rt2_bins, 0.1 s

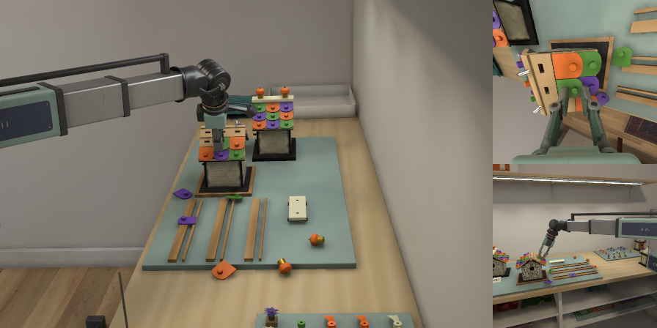R 650 -513 163, 47 3 -88, -88 2 -47, 21. Base. Camera -977 -720 730, 93 8 -36, 6 -100 -5

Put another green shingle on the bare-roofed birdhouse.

0 128 128 128 128 128 128 186 128 128 128
